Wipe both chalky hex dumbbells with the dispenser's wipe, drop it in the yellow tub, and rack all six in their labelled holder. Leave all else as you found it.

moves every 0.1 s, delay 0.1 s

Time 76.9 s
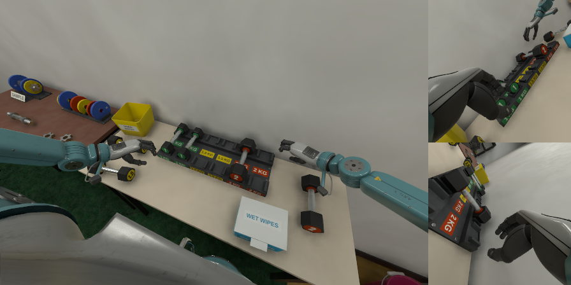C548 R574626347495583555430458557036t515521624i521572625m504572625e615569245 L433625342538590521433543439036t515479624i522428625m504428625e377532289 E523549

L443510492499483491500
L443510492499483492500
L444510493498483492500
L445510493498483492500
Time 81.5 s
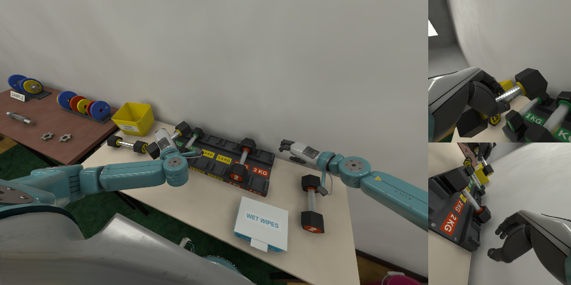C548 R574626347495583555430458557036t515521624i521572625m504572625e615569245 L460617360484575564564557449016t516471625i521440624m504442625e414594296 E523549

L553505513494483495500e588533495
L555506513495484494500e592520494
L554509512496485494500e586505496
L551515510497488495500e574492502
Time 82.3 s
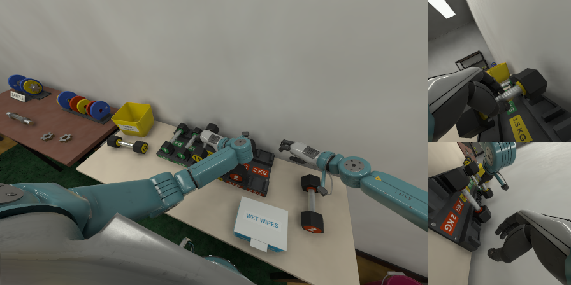C548 R574626347495583555430458557036t515521624i521572625m504572625e615569245 L491633368473584547583545468015t516471625i521439624m504442625e466600294 E523549

L502498499
hold
hold
L501503501498500499500
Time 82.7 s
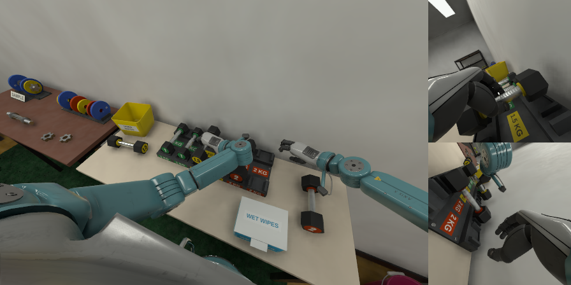C548 R574626347495583555430458557036t515521624i521572625m504572625e615569245 L491633368474584548583545468016t514471625i521440624m503441625e466600294 E523549

L501510502497500499500
L501513501497500499500
L501514500t504479493i500509497m501506497
L502509499t501493498i500503499m500502499
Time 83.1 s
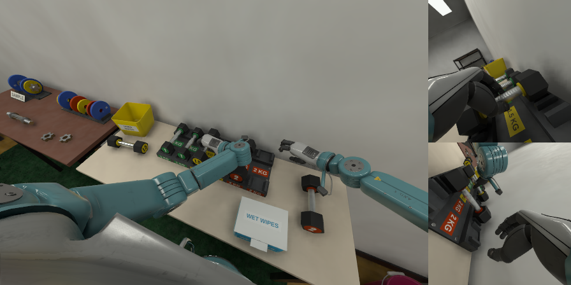C548 R574626347495583555430458557036t515521624i521572625m504572625e615569245 L492640369475586545584543466016t514471625i521439624m503441625e469599294 E523549

L503502498t500501500i500499500m500499500e501498503
L503501498t500502500i500499500m500499500e499499504
L502501498t500502500i500499500m500498500
Lt500502500i500498500m500498500
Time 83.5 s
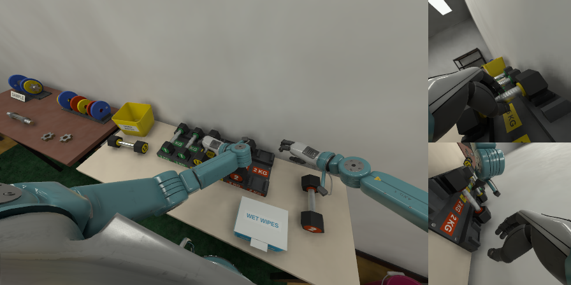C548 R574626347495583555430458557036t515521624i521572625m504572625e615569245 L492641369475585546584543467020t514473625i521437625m503439626e469598295 E523549

Lt500505500i500495500m500493500
Lt501507500i500489500m500488499
Lt501505500i500489500m501490499
Li500495501
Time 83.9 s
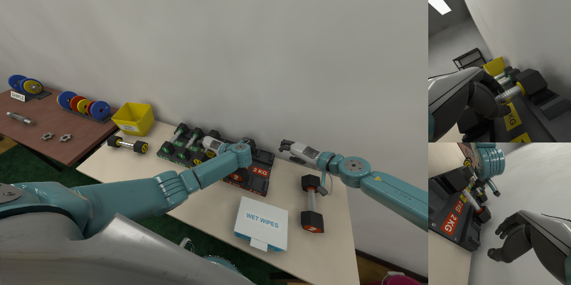C548 R574626347495583555430458557036t515521624i521572625m504572625e615569245 L493641369475586545584542466036t514479625i521427625m503428625e469599295 E523549

Lt501500500i500501500m501499500
hold
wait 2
L499500500
hold
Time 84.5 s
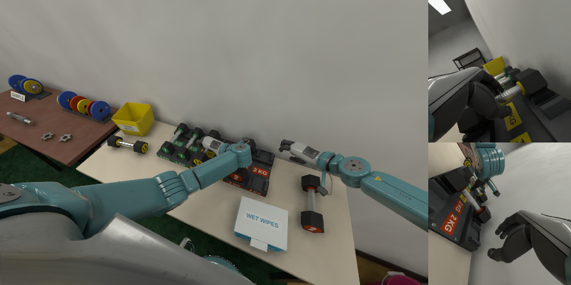C548 R574626347495583555430458557036t515521624i521572625m504572625e615569245 L492641369475586545584542466036t515479625i521428625m504427625e469599295 E523549

hold
hold
R506498488502497504500 L505486498
R514497474504493508500 L509472496500500501500
R524497460505490510500 L502462496500503502500
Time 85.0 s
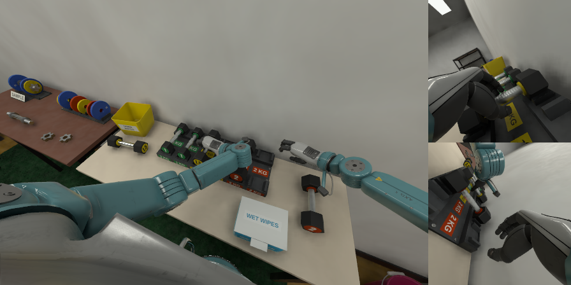C548 R576626344490582556430454555036t515521624i521572625m504572625e616574238 L494637368475586545584542466036t515479625i521428625m504427625e469598295 E523549

R528498453504488510500 L488463498500506504500
R528501451502487508500 L466475501500510508500e459514496
R527505451499486505500 L451489503500513511500e444516491
R527510452495486500500 L445496503500515512500e439516482
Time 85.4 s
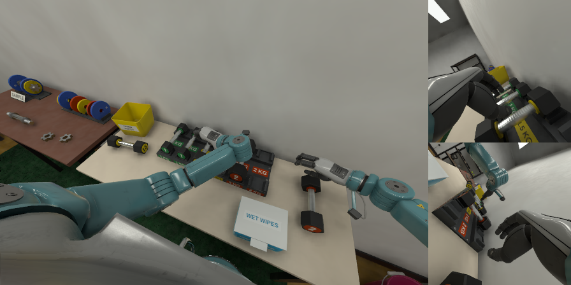C548 R584625328473577557428444542036t515521624i521572625m504572625e618578226 L488625368474584547578547460036t515479625i521428625m504427625e459601295 E523549

R525514455492487497500 L444497503500516512500e440513475
R521514463492489495500 L444498502500516513500e437505477
R515512473493492494500 L443498503500516512500
R508507485495496496500 L443500504499516511500
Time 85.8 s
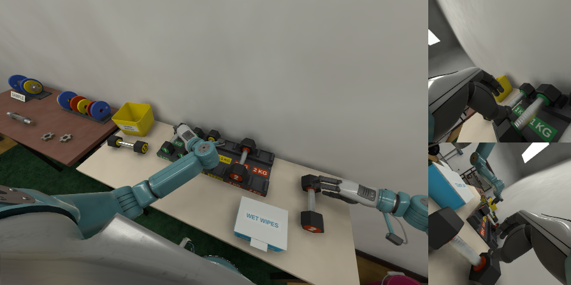C548 R595630308466583544419450532036t515521624i521572625m504572625e622573218 L462623369471579554555560442036t515479625i521428625m504427625e426605285 E523549

L443502503498516511500
L443503503497517511500
L443504503496517510500
L443506504495516509500
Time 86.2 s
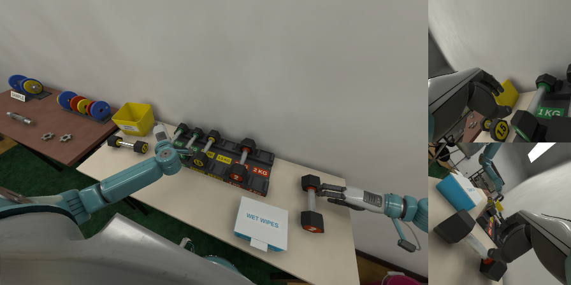C548 R596632305467585541418453532036t515521624i521572625m504572625e622573218 L438624371472576558529565429036t515479625i521428625m504427625e397592280 E523549

L443508504494516509500e448441499
L443509504494516509500e457436503
L443510504493516509500
L444511504492515508500
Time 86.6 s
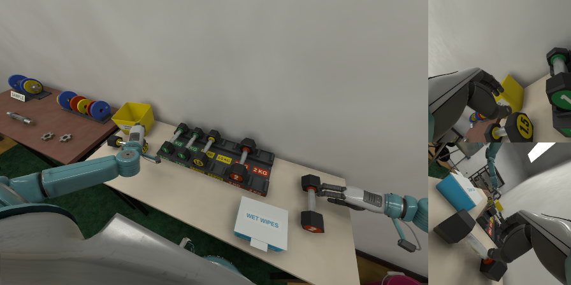C548 R597632305467585541418453532036t515521624i521572625m504572625e622573218 L415628372476578558503560420036t515479625i521428625m504427625e379567281 E523549

L446511504492515508500
L455509503494513507500
L466506502496509505500
L481503501497505502500
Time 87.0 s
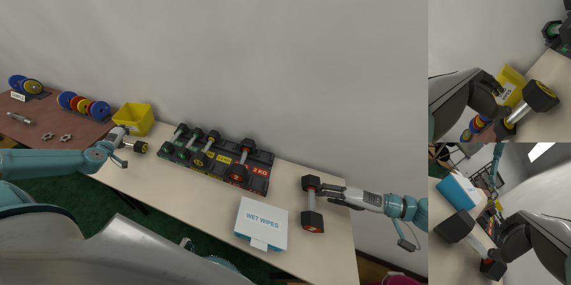C548 R596632305467585541418453532036t515521624i521572625m504572625e622573218 L395632374479581555480552417036t515479625i521428625m504427625e376551285 E523549

hold
hold
hold
R498510501 L500510502
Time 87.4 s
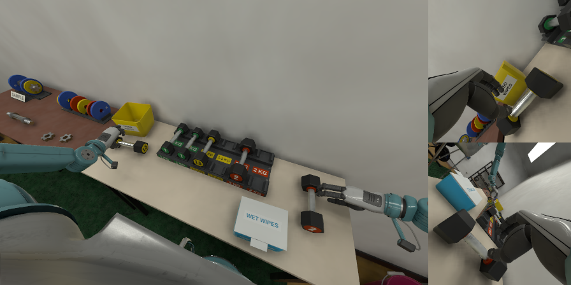C548 R596632305467585541418453532036t515521624i521572625m504572625e622573218 L391632374480582554477550416036t515479625i521428625m504427625e376549286 E523549

R496520502 L501520504
R493528502 L502529507501499500500
R492530503t500503500i500499500m500497500 L503530509t500496500i500502500m500502500
R492526503t500505500i500496500m500495500 L503525508500500500500t500494500i500504500m500504500
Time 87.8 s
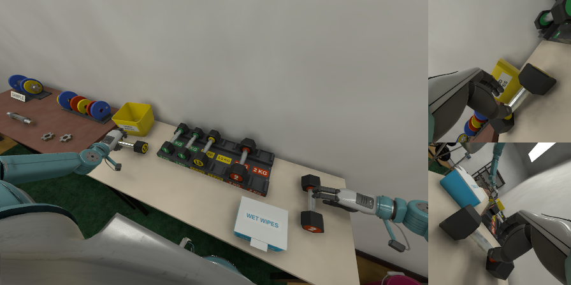C548 R595640306467585541418453532036t515521624i521572625m504572625e619578222 L392641376479581554478550416036t515479625i521428625m504427625e379567280 E523549

R493518503t500505500m500495500 L503517507m500504500
R496509501t500504500i500496500m500495500 L502509504t500495500i500504500m500504500
Rt500504500i500496500m500495500 Lt500495500i500504500m500504500
R500500500m500495500 Lt500495500i500504500m500504500
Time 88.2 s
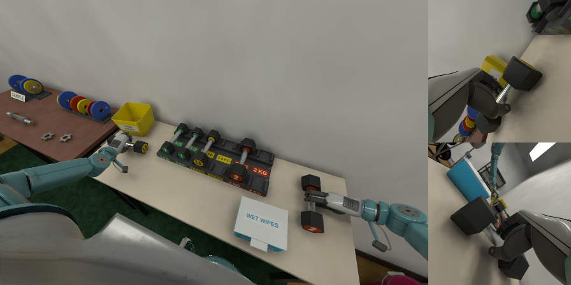C548 R592647307467585541418453532026t515526624i521568625m504566625e616581224 L393648378479581554478550416025t515473625i521433625m504432625e382573280 E523549

Rt500504500i500496500m500501500 Lt500495500i500504500m500504500
Rt500504500i500496500m500501499 Lt500495500i500504500m500499500
Rt500504500 Lt500494498i500503499m500502499
Rt500500499i499500500m500498500 Lt501483494i500509497m500506498
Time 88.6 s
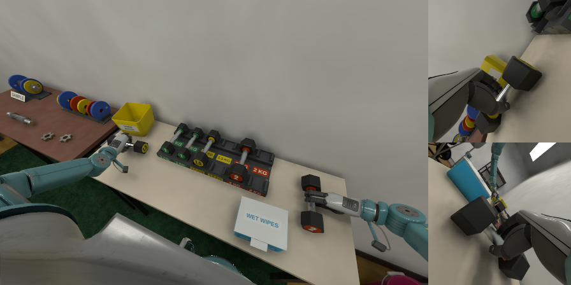C548 R592647307467585541418453532020t515530624i521564625m504566625e616581224 L393647378479581554478550416019t515469625i521435626m504433625e382573280 E523549

Rt501510497i499494498m500494499 Lt503474489i499516494m500510496
Rt502521492i499486495m500491497 Lt503472488i499518493m500511496
Rt503528489i499482493m501489496 Li499518493m500511496
hold
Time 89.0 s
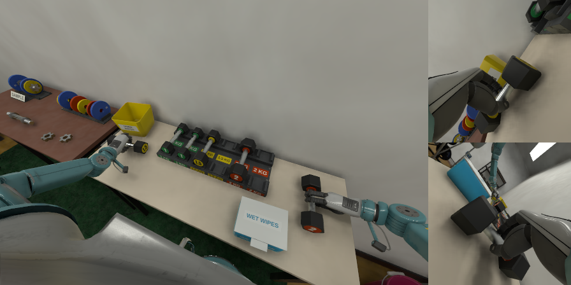C548 R592647307467585541418453532016t515532623i521563625m504564625e616581224 L393648378479581554478550416016t515467624i521437625m504435625e382573280 E523549

L500498500
Ri500483494m500490496
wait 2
R500486500 L501484500
R499472501 L503470498501501500500
R493458506502500503500 L511460495502506500500
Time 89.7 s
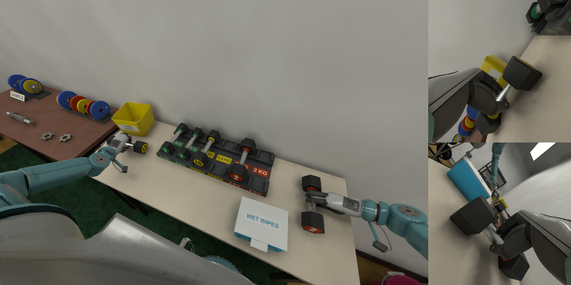C549 R592644306468586539417454532017t517529624i522560624m504562624e618579221 L393644377480582554477550416016t517469625i521438624m504438624e380568279 E523549

R486451513504499505500 L522457487503511500500t501470487i500515494m500506497
R478450518505499507500 L533467482503516500500
R472455525506500508500 L539476481503518500500
R466464529505500508500 L540483481503519500500
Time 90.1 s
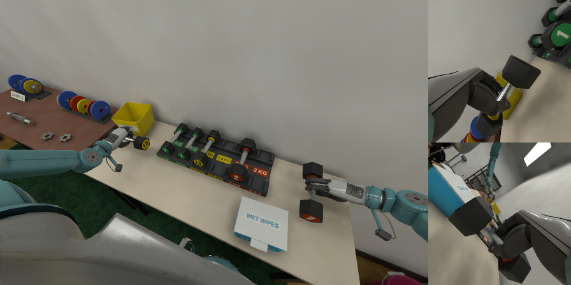C548 R583626314460580545421445529017t517529625i522560624m504561624e620576223 L406631372491580560461552424016t518469625i522438624m504437624e376551284 E523549

R462473530504499505500 L540483482503519499500t499470488
R461481532502499501500 L540484483503519499500
R459489533500499497500 L540485484503519499500
R458498534497500491500 L540486485502519499500
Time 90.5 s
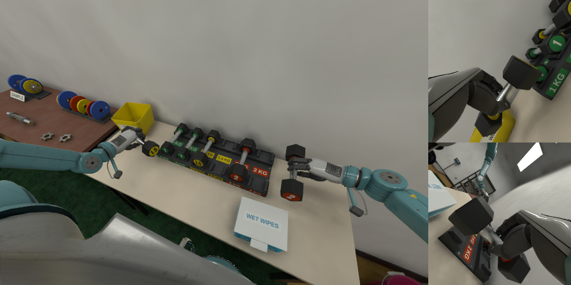C548 R566621328458578546423442526017t517528625i521560624m504561624e615577235 L423626365508577563443555439016t517469625i522439624m504437624e377543289 E523549

R459502534495500487500 L540486487501519499500
R466505531495500485500 L540485491501520499500
R475507525496500487500 L539486494501520499500e495524485
R488513513497500491500 L538487496501519500500e498529486
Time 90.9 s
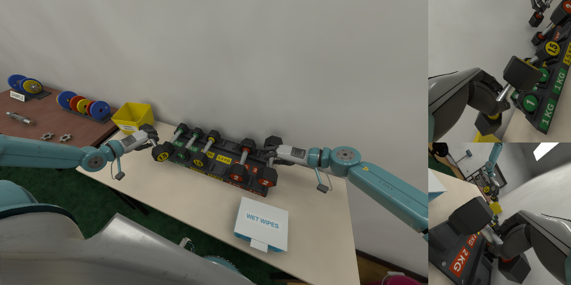C549 R552625341473588540413460529017t517529625i522560624m504561624e607573252 L441622361527576559429557459016t516469625i522439624m504437624e376547287 E523549

R497516503 L536488498501518501500t500469487i498514495e504524499
R502511498 L539486501501519501500e509516512
L538487502500519501500t502470487i499515494m501508497
L536487503499519501500
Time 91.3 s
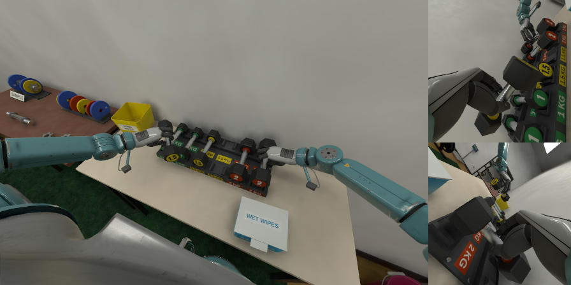C548 R551632343476589538412463530017t517529625i522560624m504561624e603575255 L457618361540577550419555479016t516469625i521439624m504437624e378555288 E523549

L536487503499519502500
L537486505500519503500
L538485506500519503500
L539486506500519503500
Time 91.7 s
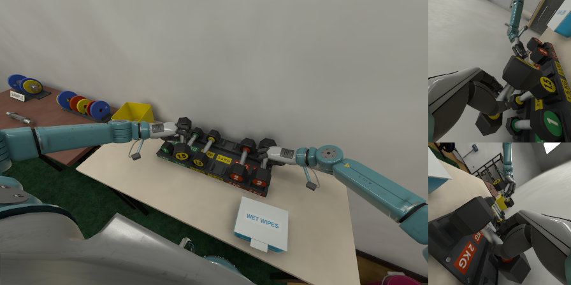C548 R551632343476589539412463530017t517529625i522560624m504561624e603575255 L470616362548579539415552499016t517469625i522439624m505437624e384558296 E523549

L541489504500519504500
L546494501500518504500
L550499498500516503500
L551506493500514502500
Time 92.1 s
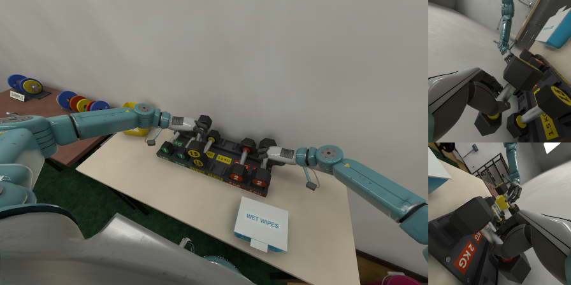C548 R551632343476589539412463530017t517529625i522560624m504561624e603575255 L489616363552582525415547522016t517469625i522439624m505437624e396562309 E523549

L548512491501511502500
L542519490501509502500
L534522492501507501500
L521524494500505501500
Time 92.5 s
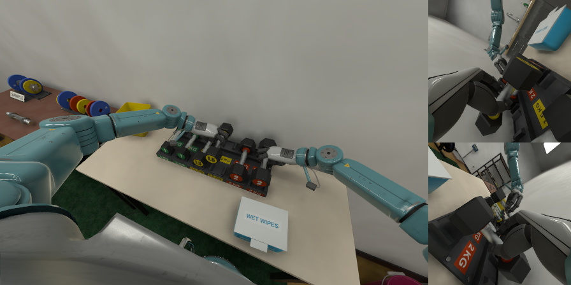C548 R551632343476589539412463530017t517529625i522560624m504561624e603575255 L510626360553584516418545536016t517469625i522439624m505437624e417570318 E523549

L509521496
L501511498
hold
hold
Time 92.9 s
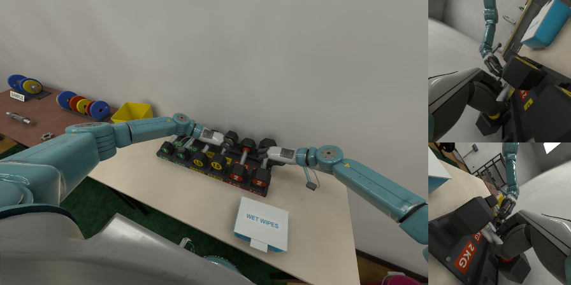C548 R551632343476589539412463530017t517529625i522560624m504561624e603575255 L513633359553584515419544538016t517469625i522439624m505437624e423574318 E523549

hold
hold
R501497498499501503500 L497504499500499499500
R502501498497502505500 L497512499
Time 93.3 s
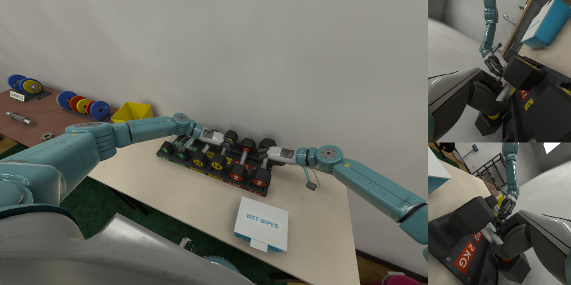C548 R551632343475589538413462530017t517529625i522560624m504561624e603575255 L512634360553583515419545537016t517469625i522439624m505437624e423575318 E523549

R503505498497502505500 L497516498500499499500
R502506499498501504500 L500515499t500477492i499512496m500506498
R501507498 L499509499t500492498i499504499m500502499
R499512499t501524492i499489496m500495498 Lt500501500i500499500m500499500
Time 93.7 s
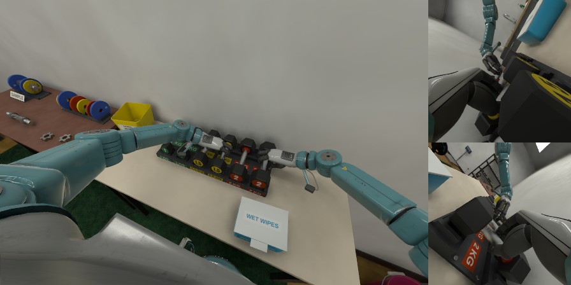C548 R552637343470588536416458533017t517529625i522560624m504561624e599579255 L512640360554583515419546536017t517470625i522438625m505437625e426579316 E523549

R501509499t500508498i500496499m500498499 Lt500501500i500499500m500499500
R503503499t500499500i500501500m500501500 Lt500501500i500498500m500498500
R503502498499500499500t500499500i500501500m500501500 Lt500501500i500498500m500497500
R503502498t500498500i500502500m500502500 Lt500506499i500494500m500494500
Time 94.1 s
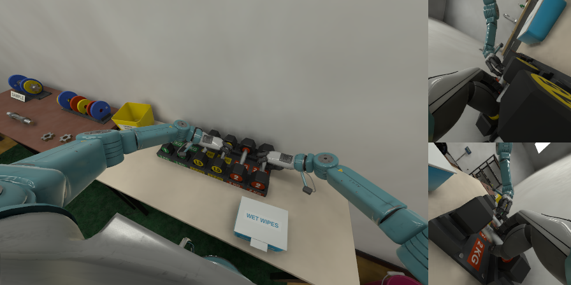C548 R552640343470588536416457533020t517527625i522562625m504562624e597581256 L512640360554583516419546537022t517472625i522436625m505435625e427579317 E523549

Rt500498500i500502500m500502500 Lt499509499i500491500m500492500
Rt500494500i500505500m500506500 Lt498506499m500495500
Rt499493500i499510500m500510500 Li499496501
Rt498495500i499510500 Lt499500500
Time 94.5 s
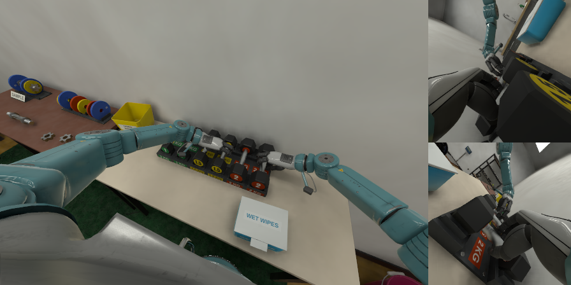C548 R553640343470589536415458533031t517523625i522568625m504569625e597580256 L512640360554583516419546537037t516480624i522427625m505428625e426579317 E523549

Rt498498500i499505500m500504501
Rt499500500 Lm499499501
Ri500499500 Lt500499500
hold
hold
L500500500
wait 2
L500500500
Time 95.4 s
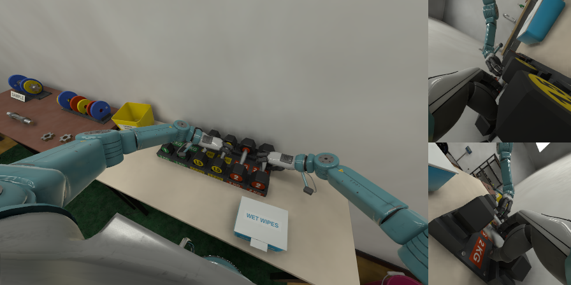C548 R552640343470589536415458533037t515521625i521573625m504573626e597580256 L512641360554583515419546537037t516479624i521428626m504427626e426579317 E523549

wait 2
R505486497 L494486502
R510471495 L490472506
R510456496 L492459512
R506448498t500498500i500502500m500502500 L499455516t500503500i500498499m500498499
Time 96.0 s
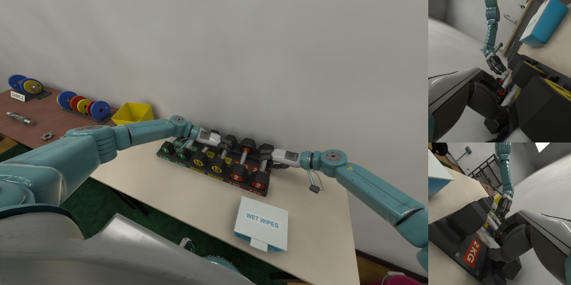C548 R555630342471589536415458533037t515521625i521573625m504573626e605575253 L509631362553583516419545537036t516479624i521428626m504427626e421574319 E523549

R503443499t500492500i500508500m500508500 L502456515t500508500i500492499m500492499
R501447499t500490500i500510500m500510500 L502462508t500511500i500489500m500490500
L497472495
R499497500 L493482484
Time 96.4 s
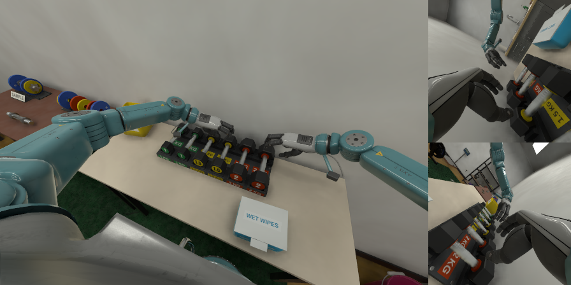C548 R556611341471589536415458533052t515513625i521580625m504581626e612565252 L510616366553583516419545537053t515487624i521419625m504419625e419567321 E523549

R500508500i500502500m500502500 L494492486i500499500
hold
L500500499
hold
